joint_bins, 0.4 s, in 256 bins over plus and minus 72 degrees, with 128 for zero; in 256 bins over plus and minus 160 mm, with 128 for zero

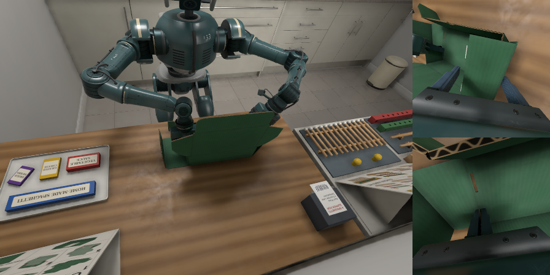R joints 91 32 -100 105 -109 76 -102, 493 -105 17, 30 -1 -95, 4 100 1, 3. L joints 86 51 -82 94 111 -75 38, 487 166 101, -2 -50 -87, 4 86 -50, 93. Torso joints 241. Base. Camera 957 -219 712, -59 25 -77, 27 96 10

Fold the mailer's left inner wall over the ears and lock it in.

128 128 128 128 128 128 127 1 130 129 125 128 132 131 125 187 127 128 128 128
